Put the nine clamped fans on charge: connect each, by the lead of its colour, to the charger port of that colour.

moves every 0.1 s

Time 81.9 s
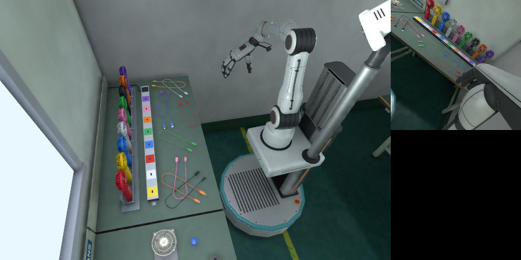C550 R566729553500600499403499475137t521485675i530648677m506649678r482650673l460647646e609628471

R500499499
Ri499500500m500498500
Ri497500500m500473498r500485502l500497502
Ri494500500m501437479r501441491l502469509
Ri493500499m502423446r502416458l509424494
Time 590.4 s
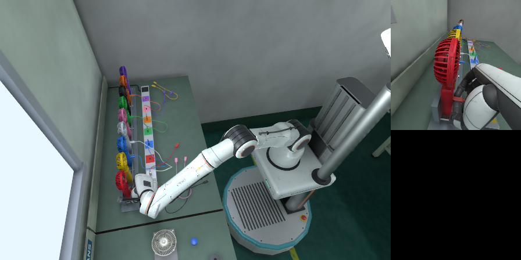C550 R424770370450586503500496600001t521553652i525585657m509564589r485561580l469559573e544676379

R504491500t502491502i499504499m500499508r500498506l500500504
R507487500i499504500m500499508r500498505l500499505
R511483500t502498501i500501500m500500509r500498509l502496506
R519479501t501500501m499499508l502497505
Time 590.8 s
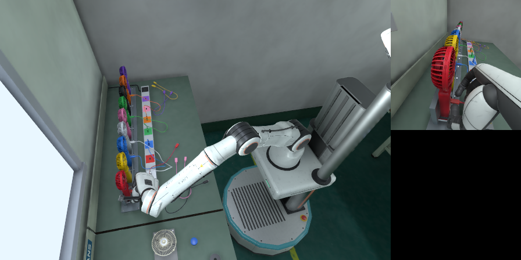C550 R426765370450586503500496600011t523544654i525590656m509563598r485558587l469557578e546671380

R527478503i500499500m500500503r500499507l501499505
R533481504m500500503r500500503l501500503
R535485505m500500503r500500502l500500503
R523491504r500500501
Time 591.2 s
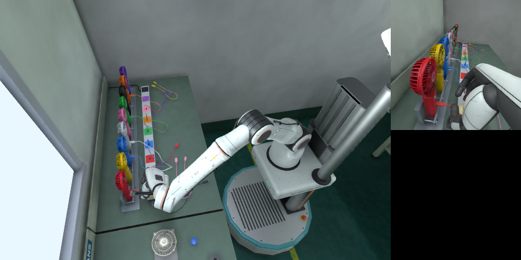C550 R440757371449586503500496600010t524545655i525589657m509562603r486557593l470555583e556657382

hold
Rm500500501
hold
R502498502
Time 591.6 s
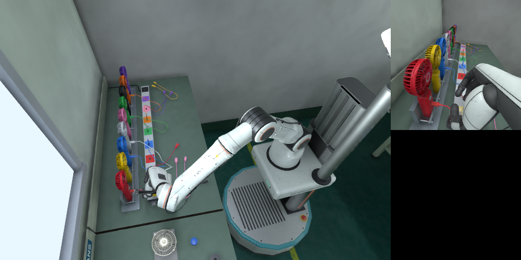C550 R441757372450586503500496600010t524545655i525589657m509562605r486557594l469555584e557656383

R503490507i500499500
R506483514500499500500
R511484528501497498500
R515489539503494495500
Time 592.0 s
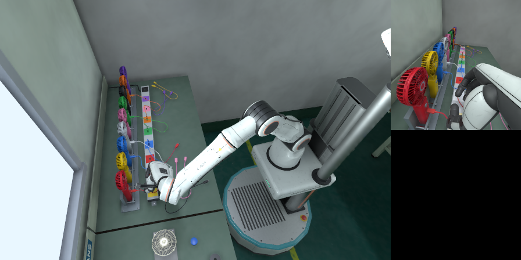C550 R444752378451587503498495600009t524545655i525589657m509562605r486557594l469555584e560650387

R515495540505490492500
R515498537506487490500
R514501536507486489500
R513502535507486490500
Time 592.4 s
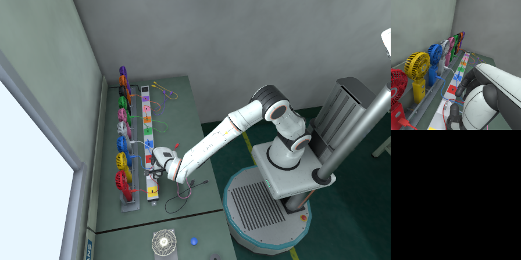C550 R451751395463593502478489597009t524545655i525589657m509562605r486557594l469555584e567642396

R513504534507486490500
R513505534507487490500
R513506534507487490500
R513506533507487490500
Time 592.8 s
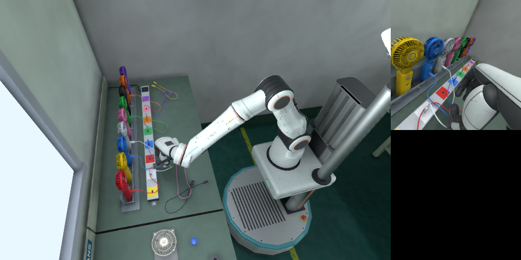C550 R457754410477597506455484588009t524545655i525589657m509562605r486557594l469555584e571637403

R513506533507487490500
R513508533507486490500
R513509533506486490500
R513509533506487490500
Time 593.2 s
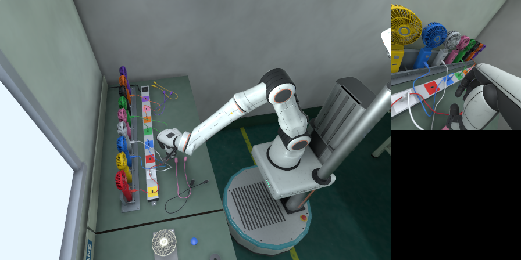C550 R463758425491599512435485574009t524545655i525589657m509562605r486557594l469555584e574635409

R513510532507487490500
R512511531507486490500
R512512531507486490500
R512513531507486491500
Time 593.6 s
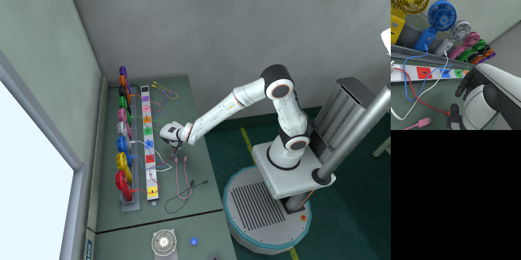C550 R467763437502598520420489559009t524545655i525589657m509562605r486557594l469555584e574635414

R513516532507486491500
R513518532506487491500
R512521530504491493500
R512523526503495496500
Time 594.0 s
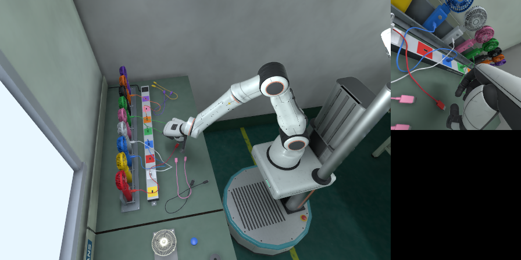C550 R474771453511594531408497540009t524545655i525589657m509562605r486557594l469555584e571636420

R509522518
R504517510
R502510504
hold
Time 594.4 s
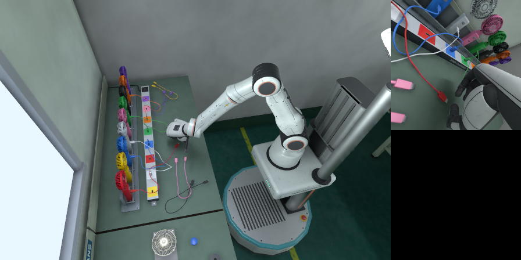C550 R476779459512594533408498538009t524545655i525589657m509562605r486557594l469555584e567639422

hold
hold
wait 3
R501499499
hold
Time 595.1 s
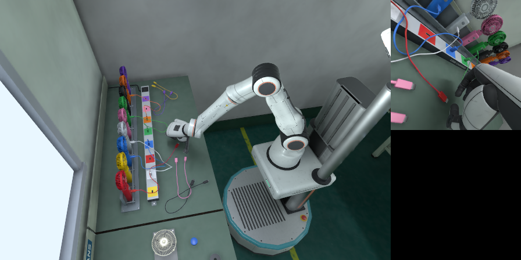C550 R476779459511594533408498539009t524545655i525589657m509562605r486557594l469555584e567639422

hold
hold
R498502494500501501500
R496504488500502501500
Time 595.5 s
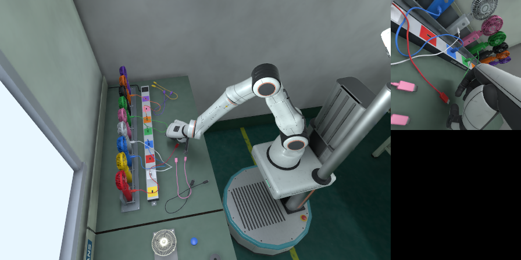C550 R475780458511594533408497539009t524545655i525589657m509562605r486557594l469555584e567639422

R495505486501503501500
R495505487501503501500
R496508490
R498510494500501500500
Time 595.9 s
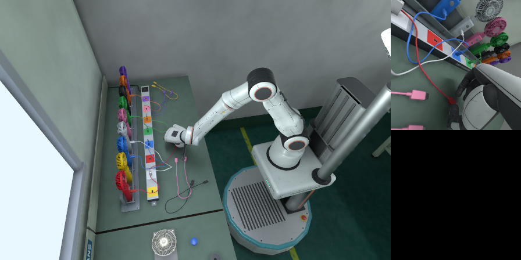C550 R473783452511594533410496543009t524545655i525589657m509562605r486557594l469555584e563642419

R500508498
R500504499
R500501500
hold
Rt501500500
Rt501502500i500497500
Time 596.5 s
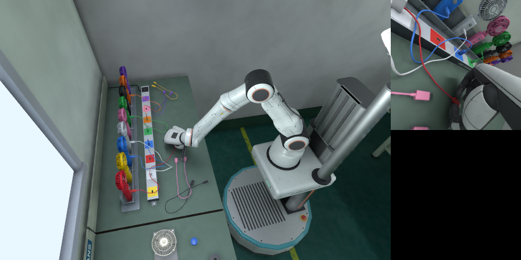C550 R473785452512594533410496543009t524545654i525589657m509562605r486557594l469555584e561643418

Rt501504500i501495500
Rt501504500
Rt501504500i501495500
Rt500503500i500495500
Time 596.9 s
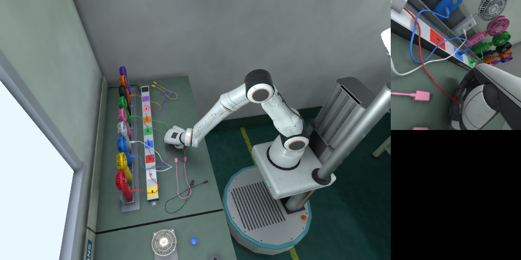C550 R473785452512594533410496543002t525549655i526583657m509562605r486557594l469555584e561643418

Ri500495500
Rt500499499i500499499
Rt500500499i500499499m500500497r500501497l501501497
R502500500t500502499i500497499m500499495r500500496l501501496
R501496500r500500496
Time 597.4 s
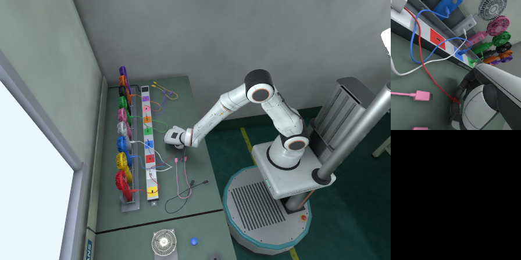C550 R473785452512594533410496543002t524549654i526582656m509562604r486558592l470556583e561643418

R501492500m500500496r500500496l500500497
R501487500t500503499m500501497l500500497
R501485500m500501497r500501497
R501490500t501503499
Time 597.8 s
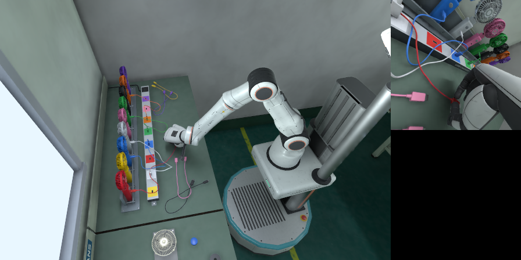C550 R473781451512594533410496543001t524549654i526581657m509562598r486558587l469557578e564641418

hold
hold
hold
R497490502499502501500
